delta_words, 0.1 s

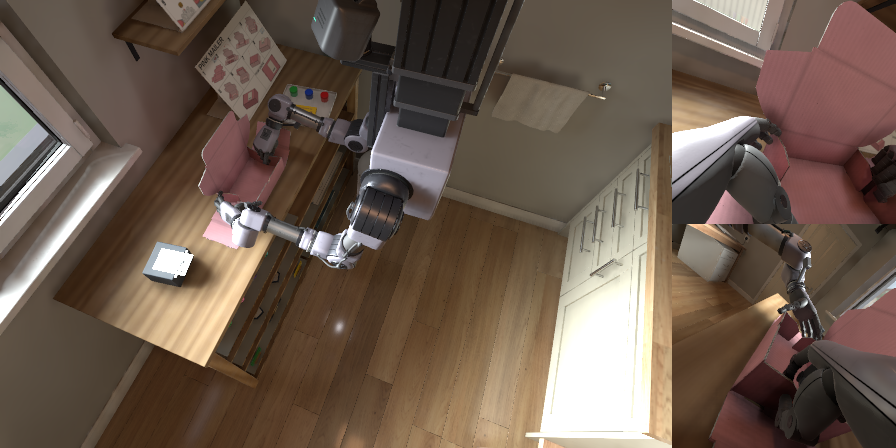R -286 1253 944, -16 98 -11, -44 -17 -88, 0, tips 15 40 108, 22 55 109, 5 45 63, -12 43 55, -28 40 51. L -368 1223 752, 21 54 81, 97 -2 -23, 96, tips 15 27 116, 28 -120 115, 5 -119 117, -17 -120 113, -43 -114 94. Base. Camera 1286, -2 88 47, 100 2 0

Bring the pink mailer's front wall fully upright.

R down 1t500499500i500502500m500500500r500500500l500500500 L right 3 down 10 near 1 tipnear 1 tipright 2t496498501i499508504m500495498r500500500l500500500 B500500500
